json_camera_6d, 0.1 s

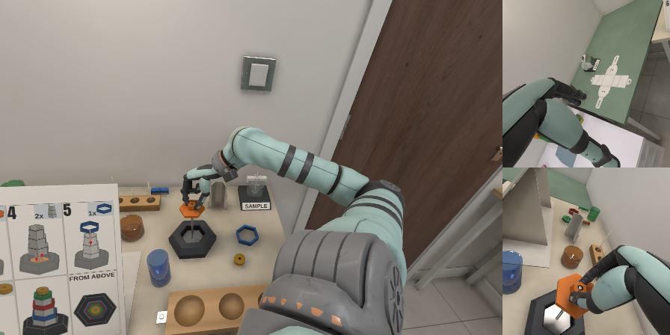R -141 87 591, -24 93 29, -93 -31 22, 5, tips 14 28 104, 13 53 105, 5 38 53. L -428 353 -266, -12 80 59, 91 32 -25, 81, tips 13 10 103, 18 -89 104, 3 -90 105. Base. Head -67 33. Camera 576, 12 -80 -59
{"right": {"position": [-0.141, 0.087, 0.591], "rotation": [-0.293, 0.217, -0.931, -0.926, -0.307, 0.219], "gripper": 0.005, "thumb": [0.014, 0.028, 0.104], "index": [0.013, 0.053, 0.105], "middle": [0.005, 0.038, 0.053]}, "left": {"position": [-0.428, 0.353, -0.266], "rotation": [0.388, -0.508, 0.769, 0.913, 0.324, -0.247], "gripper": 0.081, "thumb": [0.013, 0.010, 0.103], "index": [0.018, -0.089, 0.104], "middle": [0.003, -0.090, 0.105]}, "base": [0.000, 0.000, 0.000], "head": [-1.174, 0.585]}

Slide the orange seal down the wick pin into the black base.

{"right": {"position": [-0.144, 0.114, 0.610], "rotation": [-0.294, 0.217, -0.931, -0.927, -0.304, 0.222], "gripper": 0.000, "thumb": [0.014, 0.042, 0.100], "index": [0.015, 0.039, 0.100], "middle": [0.005, 0.038, 0.053]}, "left": {"position": [-0.428, 0.353, -0.266], "rotation": [0.388, -0.507, 0.770, 0.914, 0.322, -0.248], "gripper": 0.081, "thumb": [0.013, 0.010, 0.103], "index": [0.018, -0.089, 0.104], "middle": [0.003, -0.090, 0.105]}, "base": [0.000, 0.000, 0.000], "head": [-1.172, 0.584]}
